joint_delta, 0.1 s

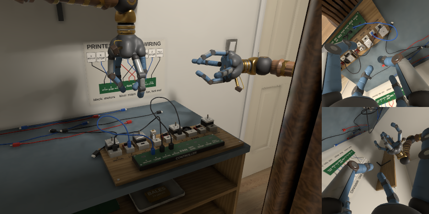R joints 96 49 -108 107 137 -52 -92, 582 -202 253, 33 94 0, 0 0 100, 24, tips 0 -22 178, 146 0 157, 0 21 178, -145 0 158. L joints 43 83 -99 119 79 -85 -7, 569 118 216, 0 -1 -100, -10 99 -1, 25, tips 0 23 179, 82 0 179, 0 -22 179, -82 0 179. Torso joints 484. Base. Camera -176 386 451, 82 -44 -37, -47 -88 1

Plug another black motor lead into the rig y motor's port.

R500500500501500500501501t500500500i500500500m500500500r500500500 L503510501488507502425501t500500500i501500500m500500500r500500500 B500500500
